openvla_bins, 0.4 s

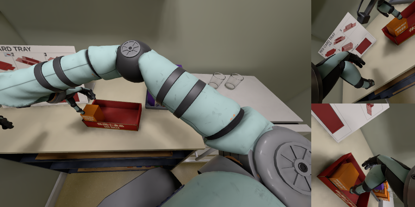R -289 4 440, 24 64 73, 8 -76 65, 66, tips 13 0 104, 18 79 105, 4 78 105. L -479 98 319, -7 64 76, 17 76 -63, 49, tips 13 -9 104, 17 -71 105, 3 -70 105. Base. Head -30 43. Camera 503, 7 -64 -76

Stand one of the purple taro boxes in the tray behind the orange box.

181 101 136 125 150 155 209 128 128 128 128 128 128 128 128 128 128 128 128 128 128 128 155 128 128 128 128 128 128 128 128 128 128 128 128 128 128
